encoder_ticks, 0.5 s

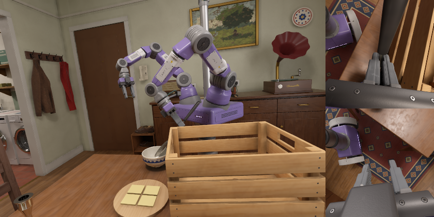R joints 36 21 31 99 -10 64 -92, 440 -234 333, 0 37 -93, 100 0 0, 40. L joints 7 47 24 111 -51 79 29, 347 171 192, -37 41 -83, 49 85 20, 8. Torso joints 264. Camera 826 800 418, -51 -84 -17, -84 53 -9
2453,2288,2396,3169,1936,2772,1000,40,2125,2577,2316,3309,1471,2944,2374,8,264

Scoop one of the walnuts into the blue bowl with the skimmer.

2454,2288,2396,3169,1936,2772,1000,40,2113,2590,2311,3285,1479,2974,2368,0,264
